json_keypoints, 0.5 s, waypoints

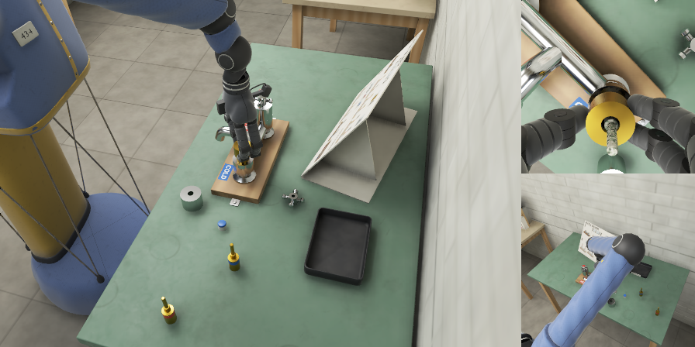R 741 -170 124, 0 0 -100, 59 -81 0, 33, tips 0 -28 176, 15 27 177, -15 27 178. Base. Camera 977 -978 894, -16 68 -72, 98 20 -3
{"arm": {"points": [740.2, -170.2, 244.2, 725.0, -148.7, 124.1, 756.4, -191.4, 124.2], "thumb": [0.0, -28.4, 175.5], "index": [15.2, 27.2, 177.5], "middle": [-15.2, 27.1, 177.8]}, "base": [0.0, 0.0, 0.000]}

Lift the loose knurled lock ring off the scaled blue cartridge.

{"arm": {"points": [740.0, -172.7, 322.1, 739.9, -153.1, 202.1, 742.3, -191.5, 202.0], "thumb": [0.0, -4.0, 165.9], "index": [15.2, 7.3, 170.6], "middle": [-15.2, 6.3, 170.8]}, "base": [0.0, -0.1, 0.000]}
